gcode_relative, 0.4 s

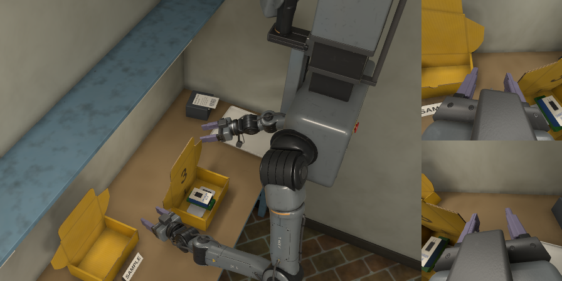R 482 -212 162, 88 33 -35, 35 -94 0, 60. L 477 247 162, 89 -31 -34, -33 -94 0, 60. Base. Camera -88 1005 1603, 27 -61 -74, -91 -42 2

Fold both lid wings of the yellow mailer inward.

T1 G91 G1 X-3.6 Y21.8 Z0.1
T2 G91 G1 X-1.9 Y-22.6 Z-0.3
